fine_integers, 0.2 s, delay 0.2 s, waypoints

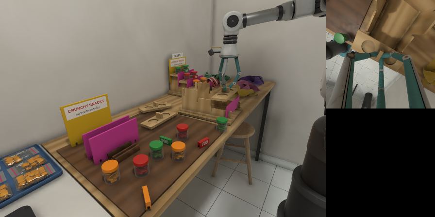R 378 -400 141, 0 2 -100, 6 -100 -2, 6, tips 0 -14 198, 5 5 197, -4 5 197. Base. Camera 73 414 370, 62 -70 -36, -76 -65 -6
37770,-39980,14143,-31175,-892,60,624,0,-1434,19828,473,546,19653,-437,546,19654,0,0,0

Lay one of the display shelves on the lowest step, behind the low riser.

37721,-39962,12993,-30977,-754,-238,0,0,31,19344,-628,-322,19059,679,-428,19068,4,-28,2
